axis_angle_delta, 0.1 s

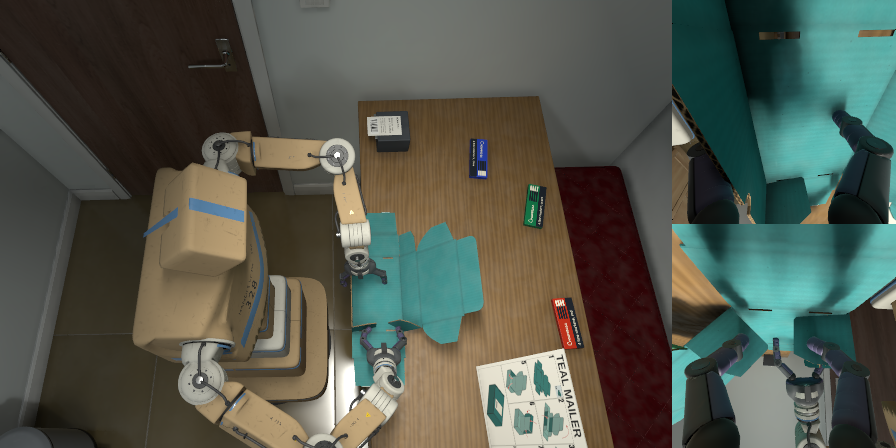R 435 -110 51, 2 75 -66, -100 1 -1, 68, tips 0 -50 147, 0 35 146. L 390 49 8, 10 -14 -98, 99 1 10, 107, tips 0 65 145, 0 -58 147. Base. Camera 337 -391 1501, -2 39 -92, 100 -1 -3

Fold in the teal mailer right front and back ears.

right position: -0.9 -3.3 0.6; rotation: 0.22 -0.33 -0.92 5.6; gripper: 6.2; thumb: 0.0 0.5 -0.1; index: 0.0 -0.3 0.0
left position: -0.2 0.0 -0.9; rotation: -0.01 0.99 -0.14 3.0; gripper: 9.2; thumb: 0.0 -0.7 0.2; index: 0.0 0.1 0.0
base: 0.0 0.0 0.0
